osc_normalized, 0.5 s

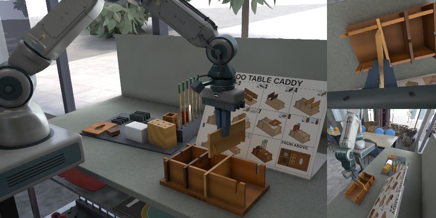R 407 -449 984, 0 0 -100, 15 99 0, 7. Base. Camera -325 -913 1345, 69 65 -32, 66 -75 -7

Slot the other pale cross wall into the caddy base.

[-0.101, -0.455, -0.143, 0.007, 0.006, 0.246, 1.00, 0.000, 0.000, 0.000]
